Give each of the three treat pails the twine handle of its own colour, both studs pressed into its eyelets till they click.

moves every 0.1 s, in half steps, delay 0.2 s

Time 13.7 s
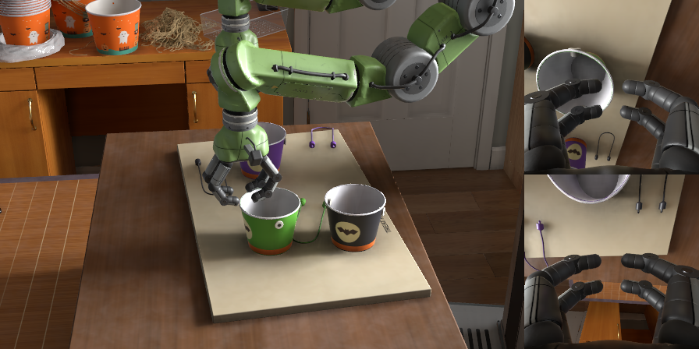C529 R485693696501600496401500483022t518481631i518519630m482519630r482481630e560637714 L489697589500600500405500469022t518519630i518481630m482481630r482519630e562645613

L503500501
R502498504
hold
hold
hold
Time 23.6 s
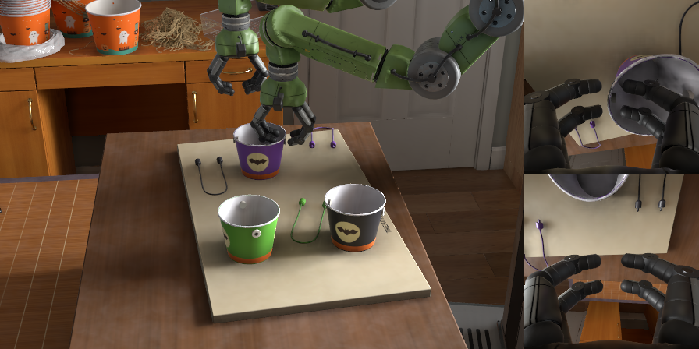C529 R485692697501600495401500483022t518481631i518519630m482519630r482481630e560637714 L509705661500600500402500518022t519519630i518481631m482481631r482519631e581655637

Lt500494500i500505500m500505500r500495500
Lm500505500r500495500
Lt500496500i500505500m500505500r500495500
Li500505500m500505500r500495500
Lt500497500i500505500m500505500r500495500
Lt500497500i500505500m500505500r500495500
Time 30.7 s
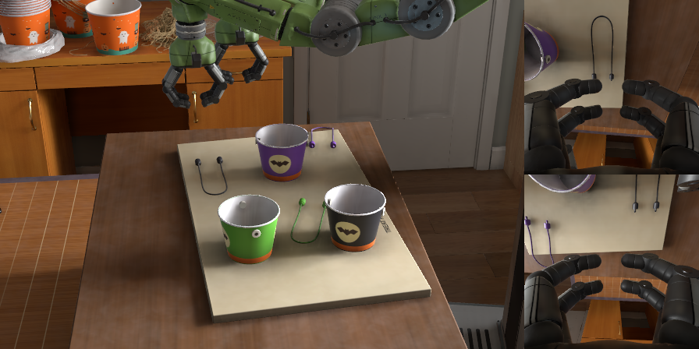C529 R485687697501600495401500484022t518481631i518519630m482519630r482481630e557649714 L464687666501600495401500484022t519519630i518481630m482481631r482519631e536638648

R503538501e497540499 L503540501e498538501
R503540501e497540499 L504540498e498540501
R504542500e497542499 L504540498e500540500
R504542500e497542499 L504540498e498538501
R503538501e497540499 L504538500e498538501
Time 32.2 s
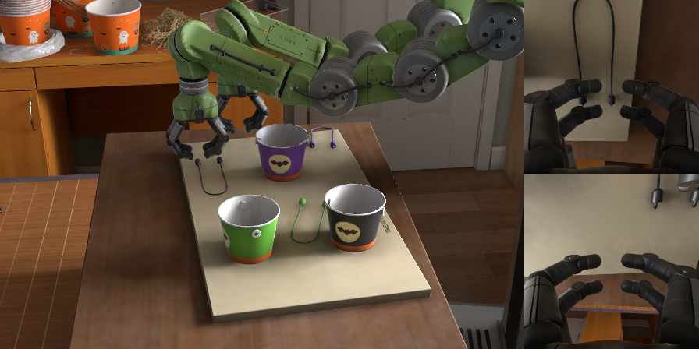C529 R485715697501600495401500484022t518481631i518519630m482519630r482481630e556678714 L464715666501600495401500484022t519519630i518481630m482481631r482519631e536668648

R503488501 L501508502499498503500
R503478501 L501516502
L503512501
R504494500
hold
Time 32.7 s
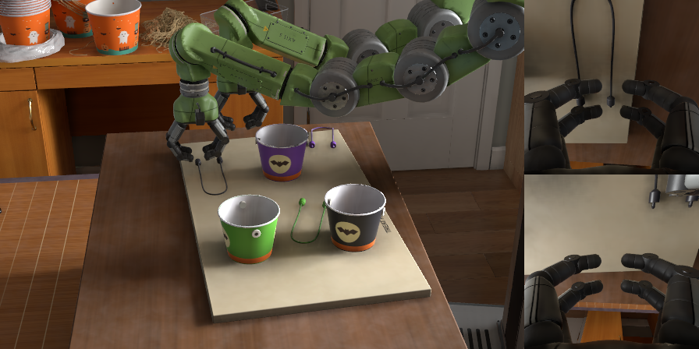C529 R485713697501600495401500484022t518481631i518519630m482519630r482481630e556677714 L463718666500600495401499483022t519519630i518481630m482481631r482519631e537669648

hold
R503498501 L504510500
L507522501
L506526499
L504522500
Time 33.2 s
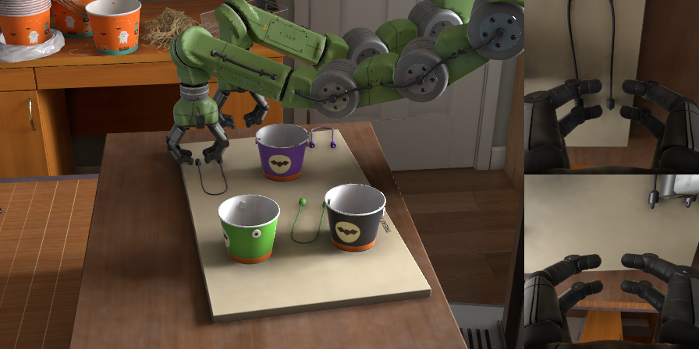C529 R485713697501600495401500484022t518481631i518519630m482519630r482481630e556677714 L464720666500600495401499483022t519519630i518481630m482481631r482519631e537669648

L502516499
L502512499
L504510500
hold
L506506499m500497502
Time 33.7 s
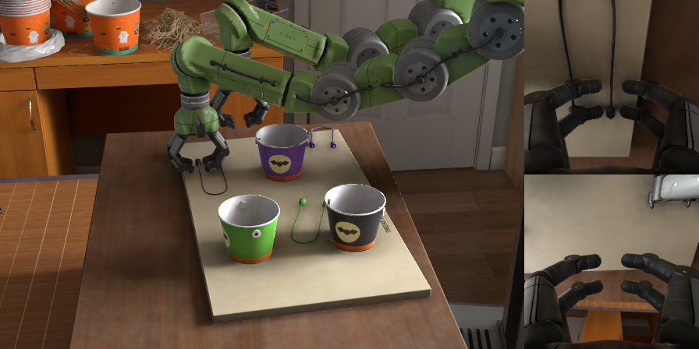C529 R485713697501600495401500484022t518481631i518519630m482519630r482481630e556677714 L463724667500600495401499483022t519519630i518481630m482483630r482519631e537671648

Lt500497500i500502500m500502500r500497500
Lt500495500i500505500m500504500r500496500
hold
Lt500496501i500505501m500504501r500496501
Lt500497500i500504500m500504501r500496501
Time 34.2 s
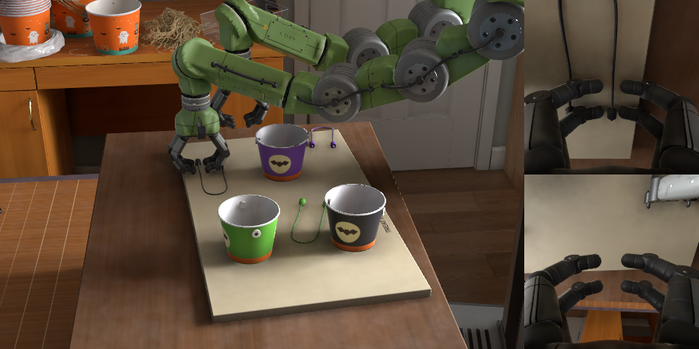C529 R485713697501600495401500484022t518481631i518519630m482519630r482481630e556677714 L464725667500600495401499483016t519515630i518484630m482484630r482516630e538671648

Lt500502500i500501500m500500501r500500501
Lt500498497i500507496m500506497r500494497
Lt500492494i500514491m500514491r500486491
Lt500486491i500520486m500520486r500479486
Lt500490494i500515490m500519488r500481488
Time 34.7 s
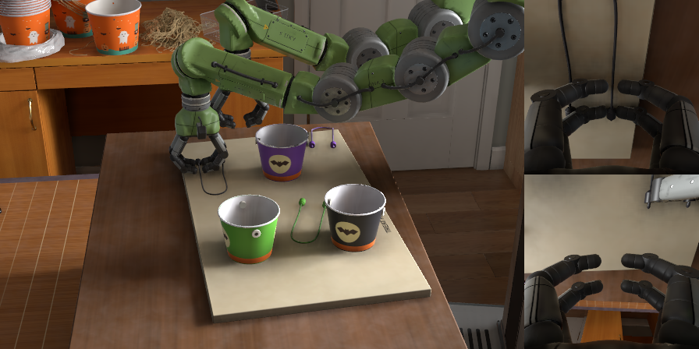C529 R485713697501600495401500484022t518481631i518519630m482519630r482481630e556677714 L464725667500600495401499483007t519513629i518490629m482488629r482513630e538671648

L504496498t500495498i500508495m500515492r500485491
L504484498t500500501i500503499m500509496r500490496
R503498496e499490498 L500472496t500505505i500492505m500500503r500500503e496494500
R494502478e493486490 L494466478t500505504m500500503e485482492
R485508456e482488477 L484466454t500503503i500495504m500499502r500500501
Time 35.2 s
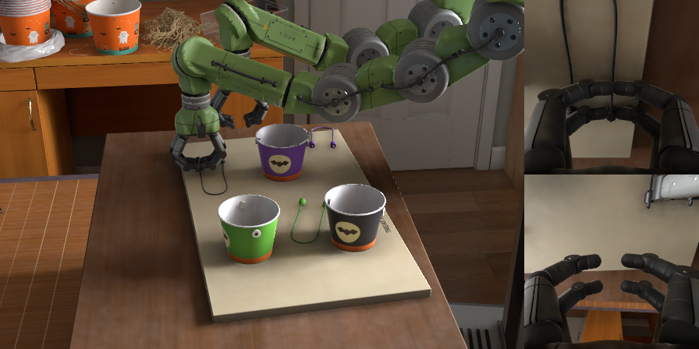C529 R485713697501600495401500484022t518481631i518519630m482519630r482481630e556676714 L464722666500600495401499483000t519509628i518495627m482488629r482512630e537671648

R470512434e470480466 L475476430t500498499i500503499m500504497r500495497e487484486
R462518421e462468458 L471488416t500494497i500510495m500509494r500490494e475470461
R463514418 L469490417t500491495i500514492m500514491r500486491e475460461
R474510424 L472488424
R492508437 L483494442t500497498i500505497m500510495r500490494
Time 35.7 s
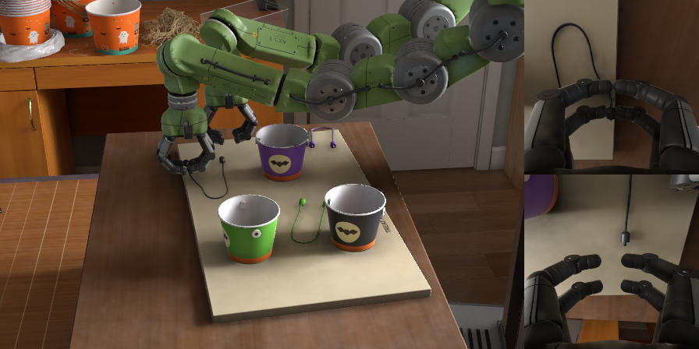C529 R478716681502600495401501484022t518481631i518519630m482519630r482481630e551671707 L457717650500600495401500483000t519508629i518495628m482488630r482512630e534667642

R502502453 L488490461t500503502i500494503m500502501r500498501
R504502476 L498494481i500493503
R504498494 Li500494503m500503501
Lm500504500r500496499
Lm500505499
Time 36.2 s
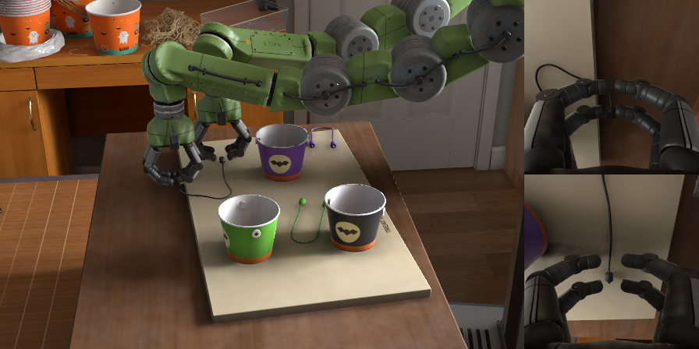C529 R475718668501600495401500484022t518481631i518519630m482519630r482481630e547664699 L453716638500600495401500483003t519510630i518491630m482487631r482513632e530661635

L503498501r500495498
Lt500499500i500501500m500506497r500494497
hold
R506498504 Lm500506497r500493497
Lr500493496
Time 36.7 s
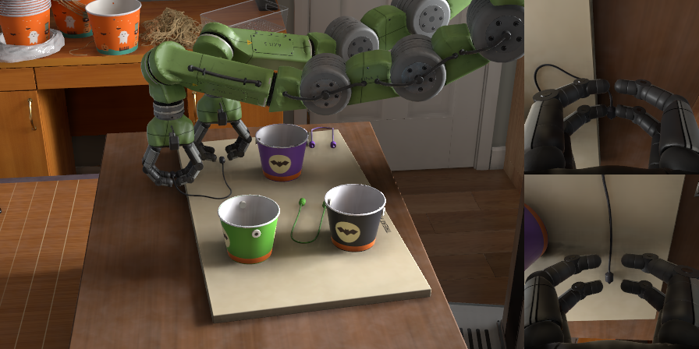C529 R476718668501600495401500484022t518481631i518519630m482519630r482481630e547664699 L453716638500600495401499483004t519510630i518490631m482488632r482512632e530661635

Lm500507496
Lr500492496
Lm500508495r500492496
R504504503
R505514502500502500500 Lm500508495r500491495
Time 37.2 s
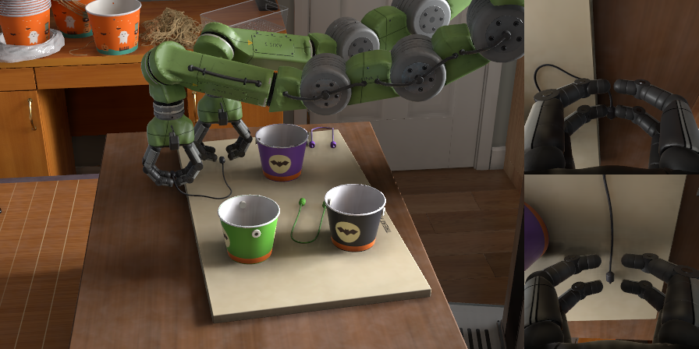C529 R476718669501600495401500484022t518481631i518519630m482519630r482481630e548665699 L453716639500600495401499483003t519509630i518491631m482488632r482512632e530661635

R508522503500504500500
R505522502 Lm500509495
R504518503 Lr500490495
R504514503
R505510502 Lm500510494r500490494
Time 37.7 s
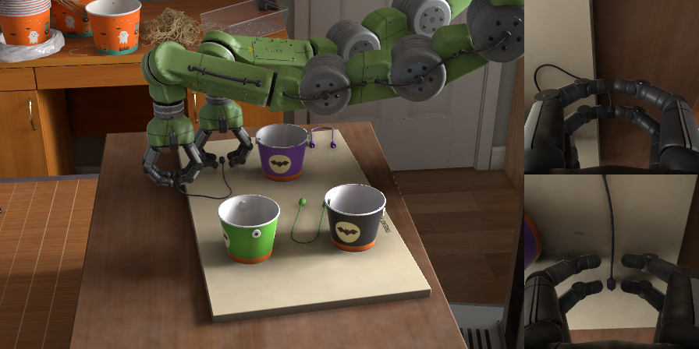C529 R476723669501600495401500486022t518481631i518519630m482519630r482481630e548667699 L453716639500600495401499483003t519509630i518491631m482488631r482512631e530661635

hold
Lm500511494r500489494
Rt500503500i500497500m500498500r500502500
Rt500505500i500495500m500495500r500504500
Rt500505500 Lr500488494
Rt500504500i500495500m500496501r500504501 Lm500512494
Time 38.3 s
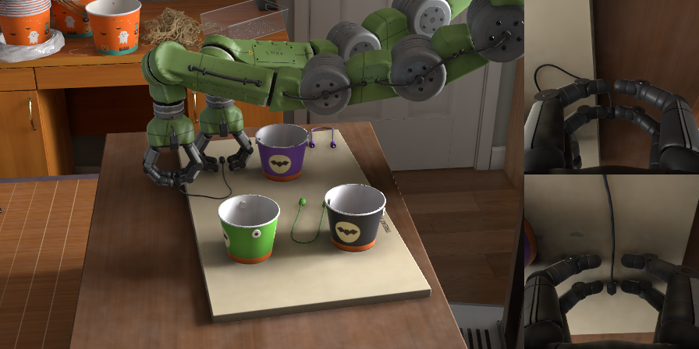C529 R476725669501600495401500486019t518483631i518518630m482518630r482482630e549667699 L453716639500600495401499483003t519509630i518491631m482488631r482512631e530661635

Rt500503500i500496500m500496501r500504501
Rt500500499i500497499m500498499r500502499 Lm500512493r500488493
Rt500505496i500489494m500489494r500511494 Lm500513493
Rt500510492i500483488m500482488r500518488 Lr500487493
Rt500512492i500482488m500480487r500520487
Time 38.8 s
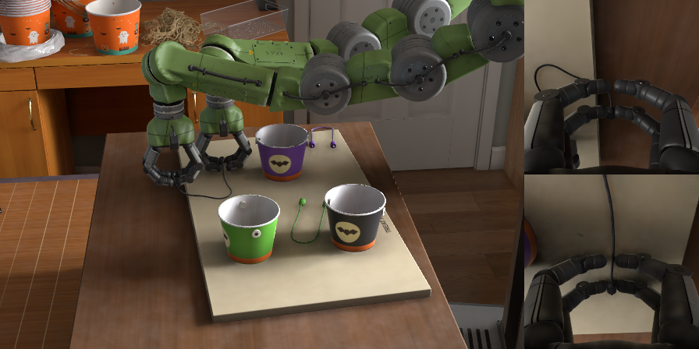C529 R476725669501600495401500486008t518488630i518511630m482513630r482486630e549667699 L453716639500600495401499483003t519509630i518491631m482488631r482512631e530661635

Rt500507496i500490494m500483490r500517490
R504496503t500496504i500507505m500501502r500500502
R504488503i500508505r500500503 Lm500514492r500486492
R503480501m500501502
R503470501m500499501
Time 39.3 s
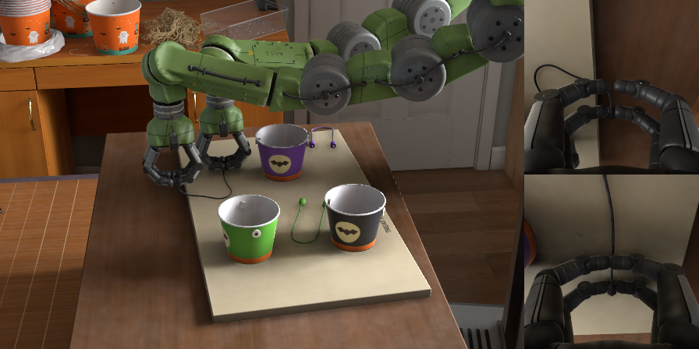C529 R476725669501600495401500486000t518491628i518506628m482512630r482488630e549667699 L453716639500600495401499483003t519509630i518491631m482488631r482511631e530661635

R504462503t500500501i500500501m500499500r500502499 Lm500515492
R504460503t500503499i500495498m500495497r500506497 Lr500485492
R504468503t500507496i500490494m500489493r500511493
R504478503t500509494i500486491m500484490r500516490
Rt500507496i500489493m500485491
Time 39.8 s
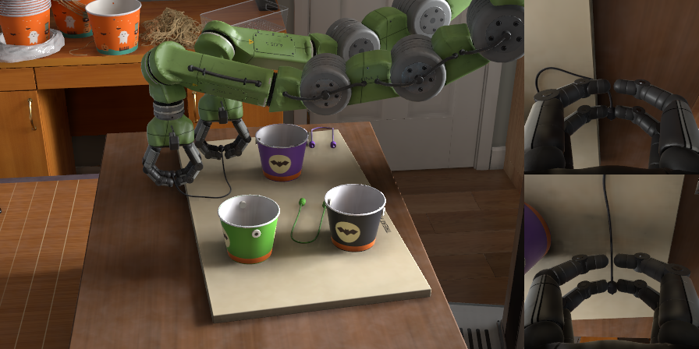C529 R476716669501600495401500486003t518490630i518509630m482513631r482488631e548665699 L453716639500600495401499483003t519509630i518491631m482489631r482511631e530661635

Rt500503499i500495498m500489494r500511494 Lm500516491r500484491
Rt500496504i500505504m500498501r500502501
Rt500496503i500506504
Ri500505502m500497500
Rm500496499 L507498501
Ri500501500m500495498r500504498 L507496501
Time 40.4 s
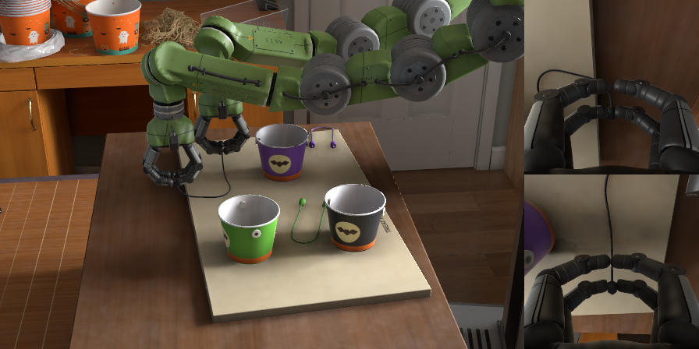C529 R476715669501600495401500486001t518491630i518508630m482513632r482488632e548664699 L453716639500600495401499483003t519509630i518491631m482489631r482511631e530661635

Rm500495498r500505498 L505496502m500517490r500483490
Rt500501500i500499500m500494497r500505497
Rr500506497
Rm500494497
R504494500m500493496r500507496e497490499 L505494502m500518490r500482490e496492502
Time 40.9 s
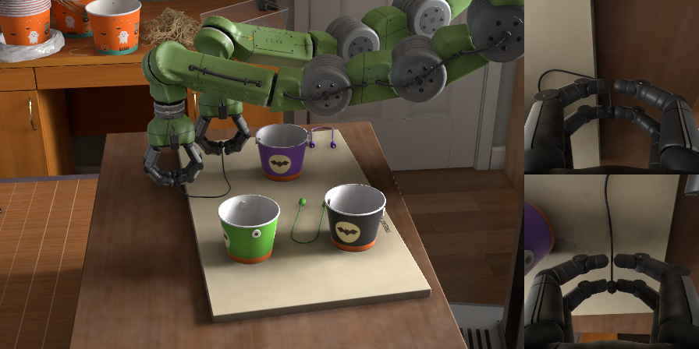C529 R476715669501600495401500486005t518490631i518510630m482512632r482488632e548664699 L453716639500600495401499483003t519509630i518491631m482489631r482511631e530661635

R504486500e497482499 L505486502e496484502
R504474503m500492496e498470501 L504472500e496470502
R504460503r500508496e498462501 L504458500e496460500
R504450503m500492496e496456500 L504450500m500518489r500482489e496456500
R505454502e496458500 L505456502e496458502
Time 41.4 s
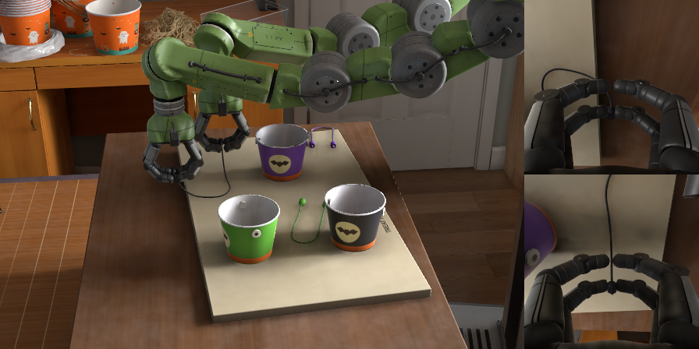C529 R476712669501600495401500486003t518491631i518510630m482512632r482488632e548661699 L453713639500600495401499483003t519509630i518491631m482489631r482511631e530659635

R504462503m500491495r500509495e498460501 L505462502e496460502
R504466503e498462501 L505462502r500481488e496460502
R504464503m500490495e498460501 L504462500m500519488e496460500
R505462502r500510495e498460501 L504462500e496460500
R505464502m500490495e498462501 L504464500e496460502
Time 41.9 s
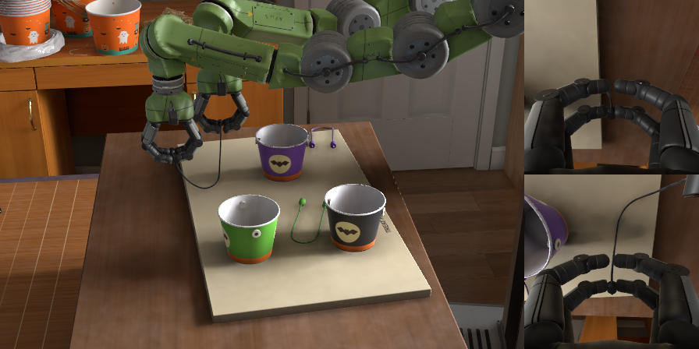C529 R476700669501600495401500486003t518491631i518510630m482512631r482488631e548649699 L453701639500600495401499483003t519509630i518491631m482489631r482511631e530647635

R504464503e497462499 L505464502e496460502
R504464503m500489494r500511494e496462500 L505464502e496460502
R504462503e498460501 L505462502e496460502
R504462503e498460501 L504460500r500480487e496458500
R505464502r500512494e498460501 L504462500m500520487e496460500
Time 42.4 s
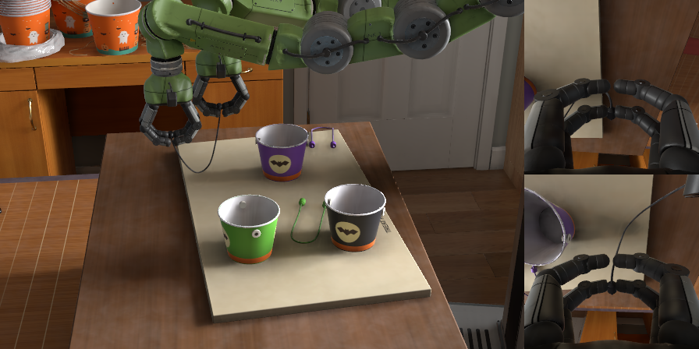C529 R476691669501600495401500486003t518491631i518510630m482512631r482488631e548642699 L453693639500600495401499483003t519509630i518491631m482489631r482511631e530639635

R505464502m500488494e498460501 L505464502e496460502
R504462503e497460499 L505462502e496458502
R504464503m500488493r500512493e496462500 L505464502e496460502
R504474503m500487493r500513493e498466501 L504474500e496464500
Re498476501 L504486500e496474502
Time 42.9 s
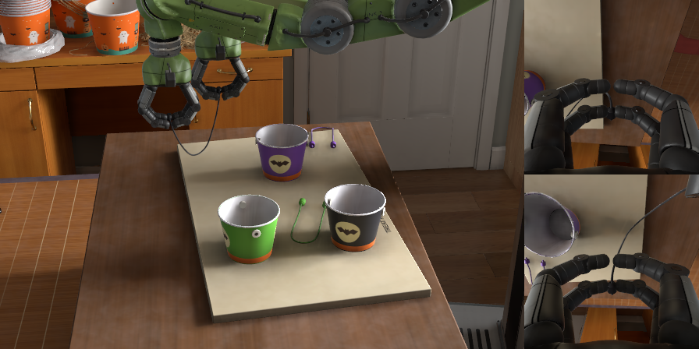C529 R476681669501600495401500486003t518491631i518510630m482512631r482488631e548630699 L453682639500600495401499483003t519509630i518491631m482489631r482511631e530628635

Lr500480486e498486501
Rr500514493 L505498502m500521486
R504496503 Lr500479486
Rm500486492r500514492
hold
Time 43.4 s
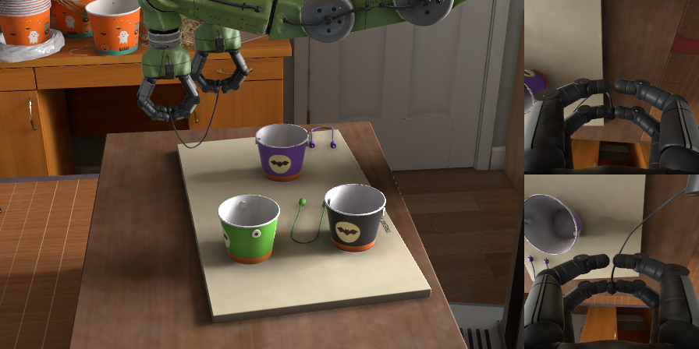C529 R476679669501600495401500486003t518491631i518510630m482512631r482489631e548628699 L453680639500600495401499483003t519509630i518491631m482489631r482511631e530625635

R505496502 B500498505
Rm500485492r500515492 B499493516
B499486529
Rr500515491 B498481542
Lm500522485r500479486 B498476553
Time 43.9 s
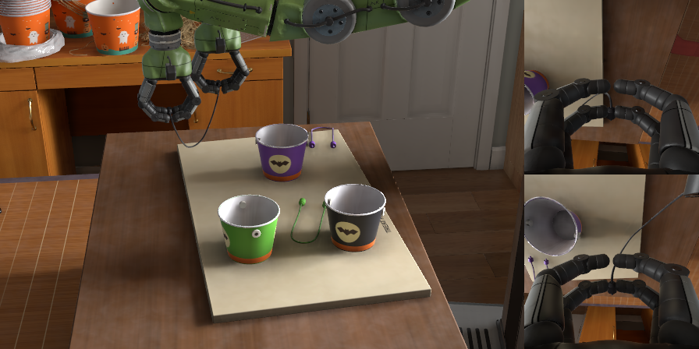C529 R477679666501600495401500484003t518491631i518510630m482512631r482489631e548628698 L454680636500600495402499481003t519509630i518491631m482489631r482511631e531625634

Rm500485491 B498472562
Rm500484491 B498469568
Rr500516491 B498467573
B498466576
Rr500516490 Lr500478485 B498466575
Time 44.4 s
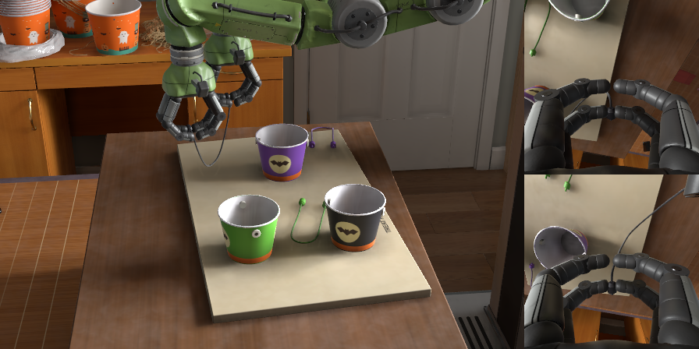C529 R485679646502600495408500461003t518491631i518510630m482511631r482489631e546628692 L470680611501600495409499459003t519509630i518491631m482489631r482511631e547625626

B498467573
Rm500483490 B498470567
B498474559
Rr500517490 B498478549
B499483538
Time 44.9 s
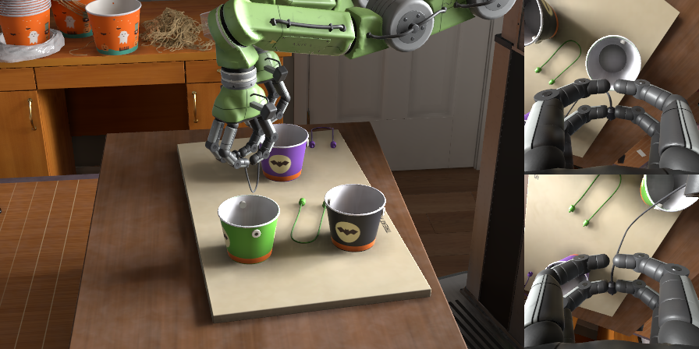C529 R500679625503600496421500438003t518491631i518510630m482511631r482489631e547628686 L495680587503600496423499436003t519509630i518491631m482489631r482511631e565625622

Lm500523485 B499489525
Rm500482490 B500495512
Rm500482489r500517489
Lr500477485
Rr500518489
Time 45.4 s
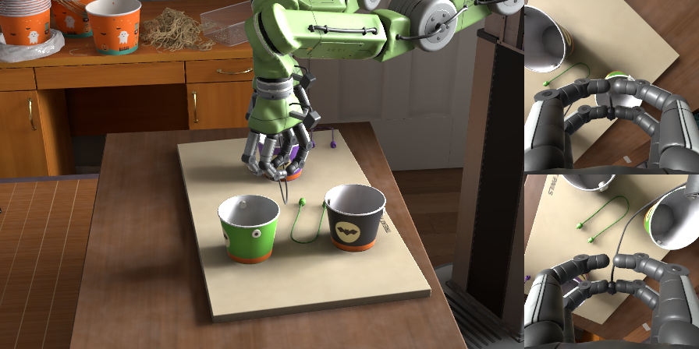C529 R506679618504600496428500430003t518491631i518510630m482511631r482489631e547628684 L505680580503600496430499429003t519509630i518491631m482489631r482511631e570625622

hold
hold
Lm500523484
R503500507500492500500m500481489 L508498507
R509502509502474499500 L520502510500496500500
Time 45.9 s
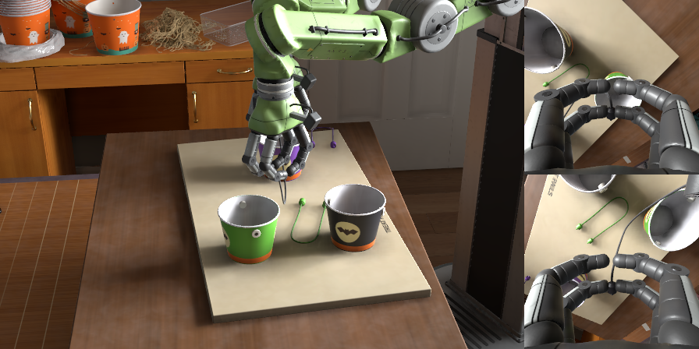C529 R507679618504600496428500430003t518491631i518510630m482511631r482489631e547628684 L505680580503600496430499429003t519509630i518491631m482489631r482511631e570625622

R517504512501456497500m500481488r500519488 L532504516500494500500
R520504515501444497500 L540504518499492498500r500477484
R520508519504436498500 L544506521499492498500
R519508520504434498500 L546508522499492498500m500524484
R519508520504434498500 L546508522499492498500r500476484
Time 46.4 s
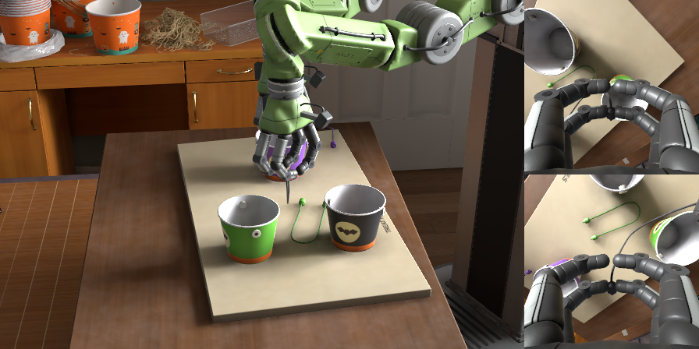C529 R510680620506600499457502410003t518491631i518510630m482511631r482489631e548629685 L512681583503600496433499426003t519509630i518491630m482489630r482511631e576635625

R518508518504434498500 L544508523501492497500
R517508516504434498500m500480488 L544508523501492497500
R514508515504434500500r500520488 L544508521499490498500
R512508516504434500500m500480487 L544508521499490498500
R511508517504434500500 L544508523501492497500
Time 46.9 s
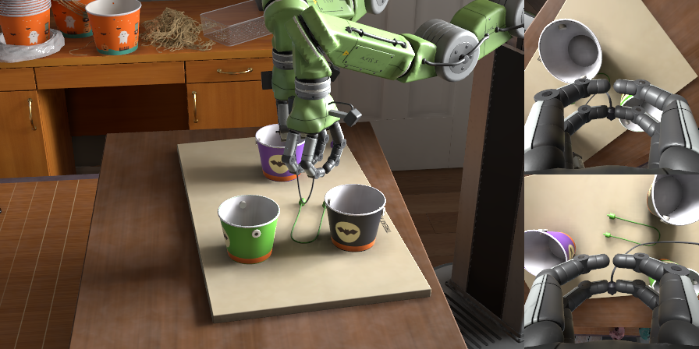C529 R514683624505600506517505402003t518491631i518509630m482511631r482489631e551630686 L524684588504600495439499421003t519509630i518491630m482489630r482511631e585645630

R510508515505434502500r500520487 L544508523501492497500
R509508514504432503500 L544510523501492497500
R508510512504432503500 L544510523499490498500
R507510510504434503500r500521487 L544510521499490498500
R506508508504436503500 L544508521501492497500
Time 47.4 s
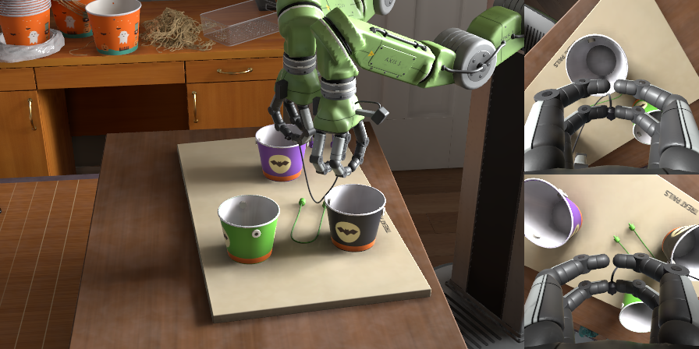C529 R516685627499599511568509427003t518491631i518509630m482511631r482489631e555631687 L534686593505600496445499416003t519509630i518491630m482489630r482511631e593649634

R506508508504434503500 L545508520501492497500r500475483
R506508508502434504500m500479486 L544508521501492497500
R505508506500434504500 L544508521499492498500
R506508504500434504500 L545508520499492498500
R506508504502434504500 L544508518501492497500
